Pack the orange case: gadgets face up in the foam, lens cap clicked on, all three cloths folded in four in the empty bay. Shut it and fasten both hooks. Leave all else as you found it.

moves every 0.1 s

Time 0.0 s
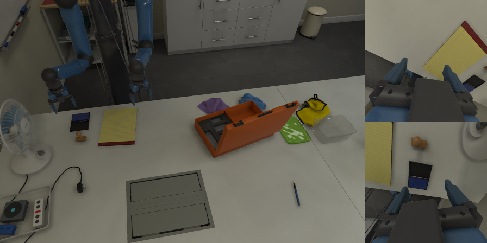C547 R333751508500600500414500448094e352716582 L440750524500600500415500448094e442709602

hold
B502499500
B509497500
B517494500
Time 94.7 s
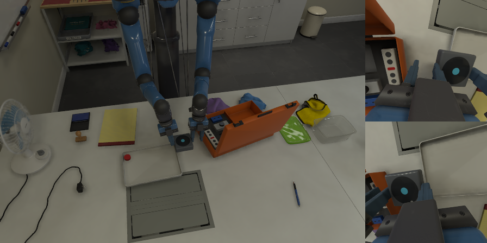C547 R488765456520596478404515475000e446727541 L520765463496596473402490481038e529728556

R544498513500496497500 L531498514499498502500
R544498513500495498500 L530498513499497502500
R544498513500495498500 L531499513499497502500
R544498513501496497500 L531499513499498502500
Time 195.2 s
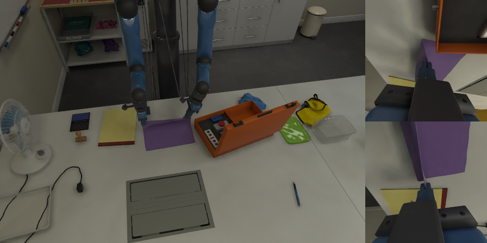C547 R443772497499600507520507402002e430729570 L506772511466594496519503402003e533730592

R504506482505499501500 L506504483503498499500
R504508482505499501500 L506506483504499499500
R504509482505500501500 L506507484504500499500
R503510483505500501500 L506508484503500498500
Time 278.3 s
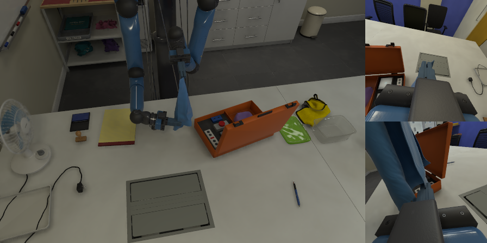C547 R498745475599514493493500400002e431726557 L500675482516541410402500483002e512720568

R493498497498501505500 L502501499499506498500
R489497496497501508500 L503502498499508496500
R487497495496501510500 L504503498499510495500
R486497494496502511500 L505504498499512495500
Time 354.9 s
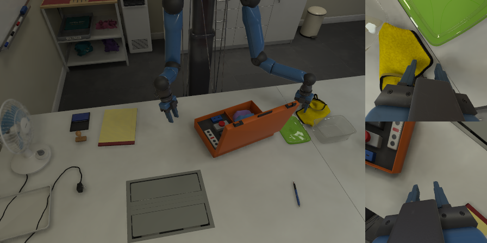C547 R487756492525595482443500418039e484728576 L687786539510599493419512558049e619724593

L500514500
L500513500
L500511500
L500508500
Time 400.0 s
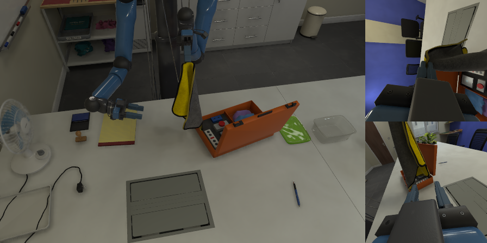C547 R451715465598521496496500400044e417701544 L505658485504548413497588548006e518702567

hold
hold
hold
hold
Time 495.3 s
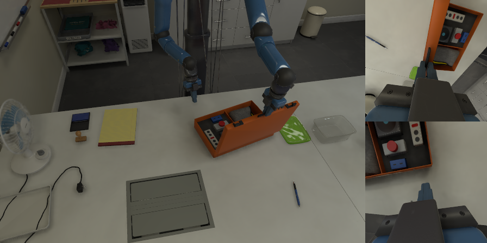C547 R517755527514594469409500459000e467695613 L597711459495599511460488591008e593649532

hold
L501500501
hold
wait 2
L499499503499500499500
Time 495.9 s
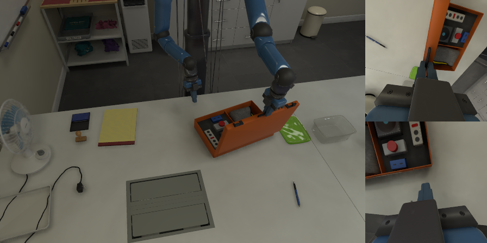C547 R517755527514594469409500459000e467695613 L598711459495599511460488591008e593649532

L498498506498500499500
L496498509497500499500
L495498511496500498500
L494498512496500498500
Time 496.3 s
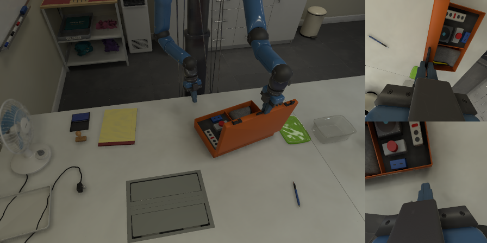C547 R517755527514594469409500459000e467695613 L596710462497600506459493591008e591659538

L494498513496500498500
L494498512496500498500
L495499512495500498500
L495499512495500498500
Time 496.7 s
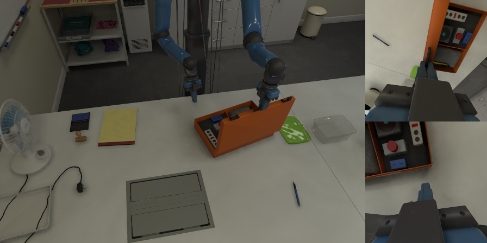C547 R517755527514594469409500459000e467695613 L594709468501600499459501591008e589669546

L495499512495500498500
L495499511495500498500
L495500512496500498500
L495500512496500498500
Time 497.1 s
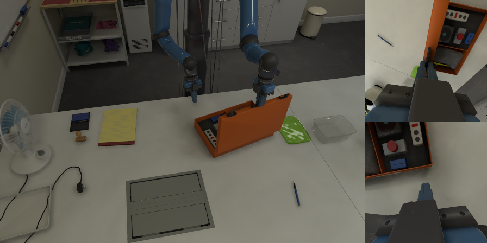C547 R517755527514594469409500459000e467695613 L592709473504600491460509591008e587676554

L495500512495500498500
L494501512495500498500
L495501511496500498500
L496501509497500498500
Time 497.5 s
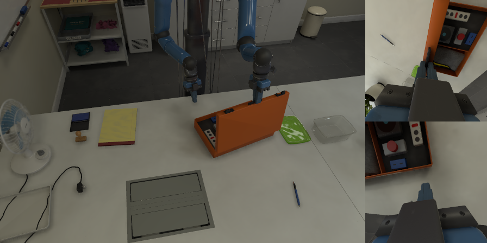C547 R517755527514594469409500459000e467695613 L589709478507598484460517590008e585682561

L497500506498500499500
L498500503
L500500501499500500500
L500500500
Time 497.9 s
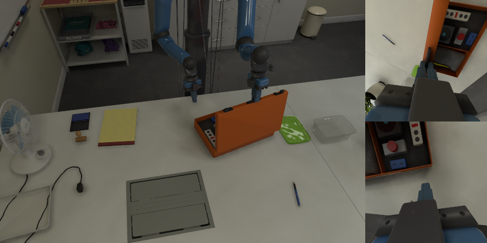C547 R517755527514594469409500459000e467695613 L588709480508598482460520589008e584684564

hold
hold
L498500504499500499500
L497501507498500498500
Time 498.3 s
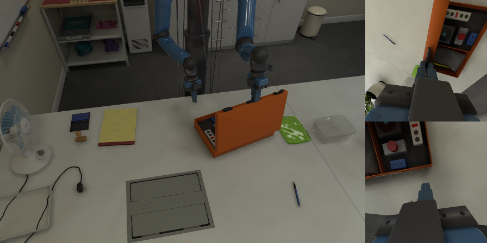C547 R517755527514594469409500459000e467695613 L588709480509598481460521589008e584684565

L495502511496500498500
L494502515494500498500
L493503516494500498500
L493503516494500497500
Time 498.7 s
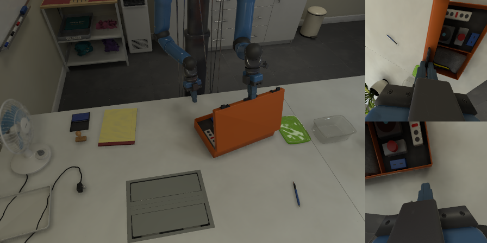C547 R517755527514594469409500459000e467695613 L585711487512595472461530587008e583689574

L494504516494500497500
L494505515494500498500
L494506514494500497500
L493506514494500497500
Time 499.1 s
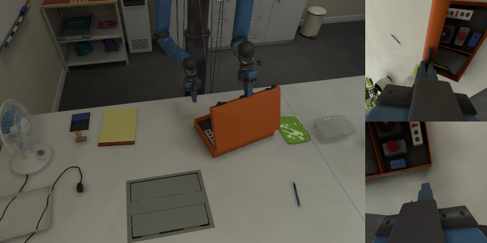C547 R517755527514594469409500459000e467695613 L582713493517591463463541584008e582694585

L493506514494500497500
L494506514493500497500
L494507514493500497500
L494507514493500497500
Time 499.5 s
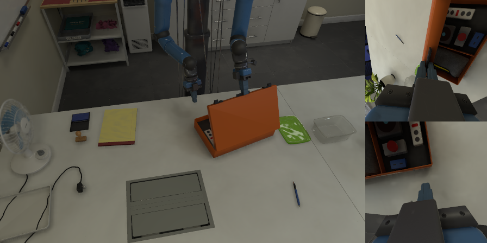C547 R517755527514594469409500459000e467695613 L579716500521586454465551579008e582697597

L494507514493500497500
L494508513494500497500
L494509513494500498500
L495509512494500498500
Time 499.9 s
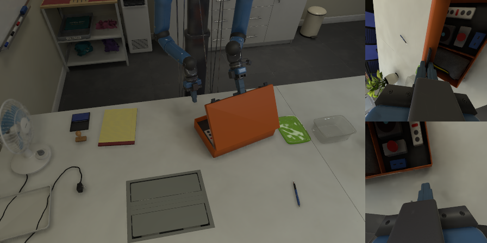C547 R517755527514594469409500459000e467695613 L577720506524580446467560573008e584698609

L496507510495500498500
L497505507497500499500
L498503504
hold
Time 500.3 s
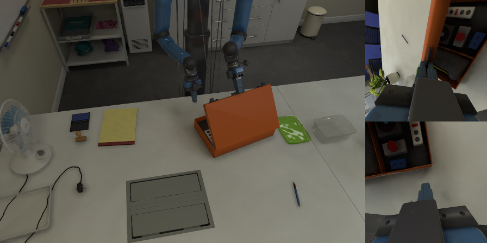C547 R517755527514594469409500459000e467695613 L576722509525578443468563571008e586698615

hold
hold
L499502502498500499509
L498505505496500498516
L496508509495500497500
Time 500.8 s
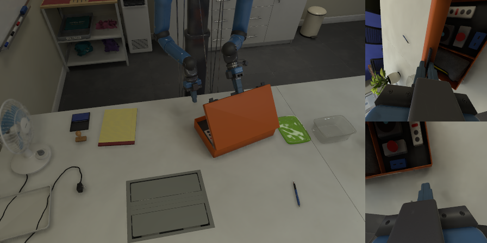C547 R517755527514594469409500459000e467695613 L575723510527576440469565569018e587698617

L495511512495500497510
L495512512495500498500
L495513512496500499503
L495514512497500499500
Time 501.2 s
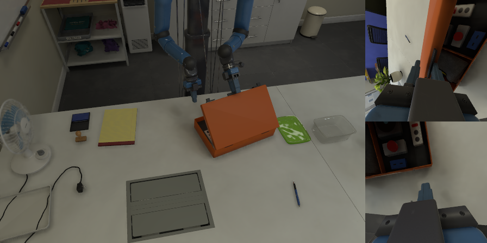C547 R517755527514594469409500459000e467695613 L573728515529570435471571564032e591697624

L495514511498500499500
L495515511498500499500
L496515510498500499500
L496516510498500499500
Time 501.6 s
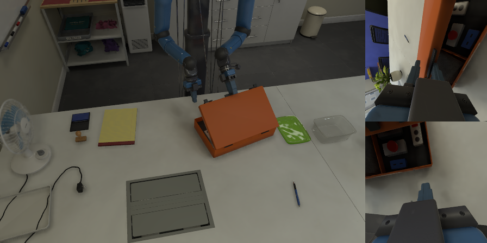C547 R517755527514594469409500459000e467695613 L571735520530568433473574562032e594696628

L496516509498500499500
L496516508
L497517508498500500500
L497517508498500499500
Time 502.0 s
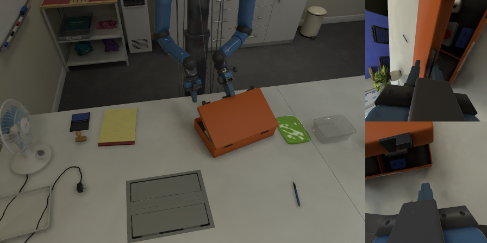C547 R517755527514594469409500459000e467695613 L569742524531565431473576559032e597696629

L497517508499500499500
L497518507499500500500
L497518506498500500500
L497518505498500499500
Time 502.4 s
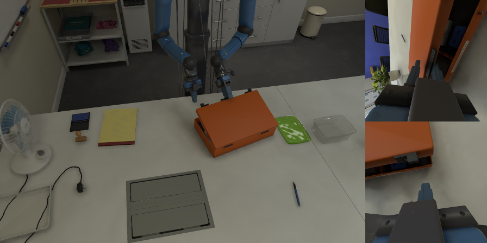C547 R517755527514594469409500459000e467695613 L568750527532564430474577558032e598695629

L498518505
L498518504499500499500
L498518504
L499518503498500500500
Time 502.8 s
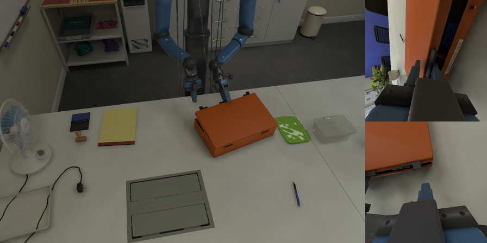C547 R517755527514594469409500459000e467695613 L566759529533561428475579556032e598696627

L499517502
L499514502499500499500
L500511501
L500510501
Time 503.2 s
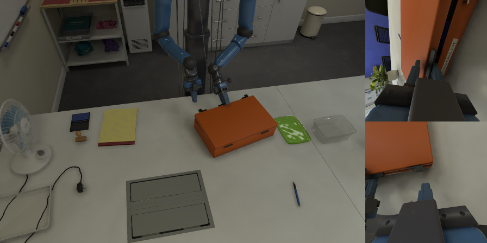C547 R517755527514594469409500459000e467695613 L566765530533560427476580554032e597696625

L500509501499500500500
L500507500
L500506500
L500505500
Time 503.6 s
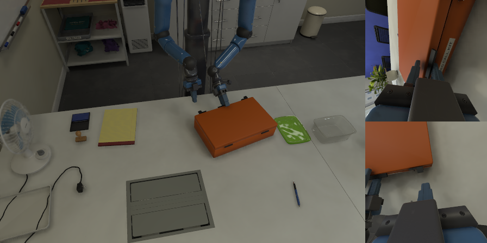C547 R517755527514594469409500459000e467695613 L566769530533559426476581554032e596696624

L500504500
hold
hold
hold
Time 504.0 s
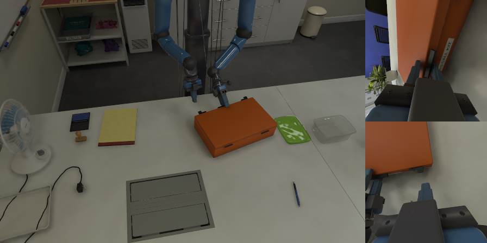C547 R517755527514594469409500459000e467695613 L566770530533559426476581554031e595697623

L498496505
R500500500 L498492510501500500491
R501502498 L502490515504500501500
R502503495 L509490518507500503483
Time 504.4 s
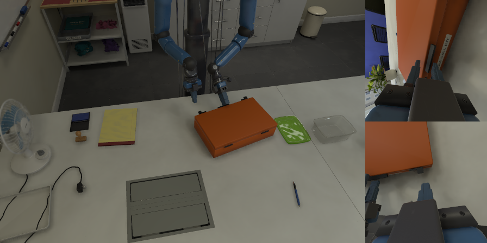C547 R517756527514594469409500459000e467695613 L566767535532562429475578557024e599696625

R503504493501500501500 L517491518510500505500
R504506492502500501500 L523493517513500506491
R505506492 L524494516513500506500
R504506492501500501500 L524494516513500506500
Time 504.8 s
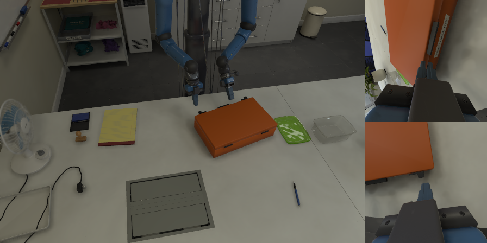C547 R519759523513595471409500460000e470696609 L576764543526577442468563571006e603692638

R503506493502500501500 L525496515513500505500
R502506495 L526498512512500505500
R503506495502500500500 L527500510511500505500
R503506495502500501500 L528502510510500504494
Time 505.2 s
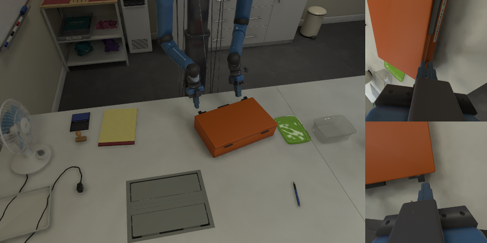C547 R520761521512596473409500460000e472697605 L586763548520588456464548580006e594690648

R502506495502500501500 L528502510510500504500
R502506496502500501500 L527502510510500504500
R502504497 L522501508509500503500
R502503498501500500500 L516501505507500502500
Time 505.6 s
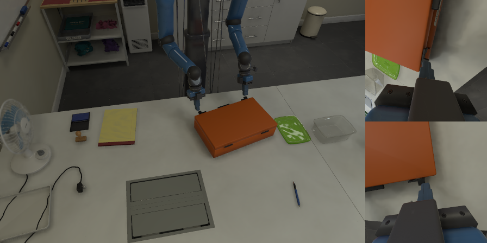C547 R521764519511596476409500460000e474697601 L598764552513594470461533586000e581691648

L509501503
R500500500
L500499501500500500500
hold
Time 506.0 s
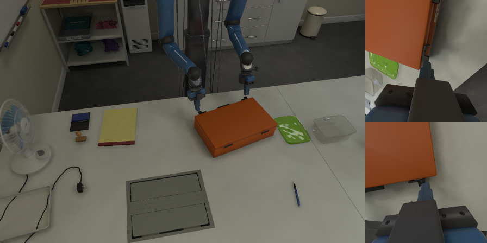C547 R521764519511597476409500460000e475697601 L600764553513595472461531587000e579691646

L500500500
hold
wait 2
R500502500 L500501500
R500503500 L501503500
